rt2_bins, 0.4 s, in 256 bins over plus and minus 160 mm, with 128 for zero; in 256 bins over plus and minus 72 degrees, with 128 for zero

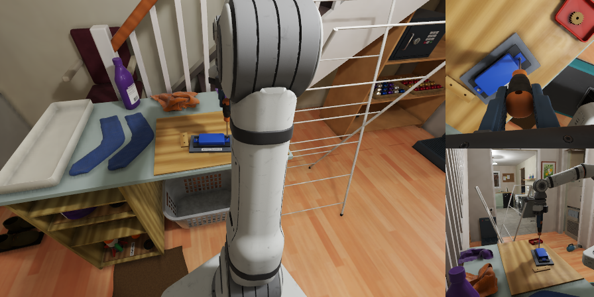R 483 -221 196, -1 -1 -100, -90 -45 1, 27. Camera -8 107 568, 60 -38 -70, -53 -85 0

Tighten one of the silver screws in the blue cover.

0 131 128 128 127 128 48 214
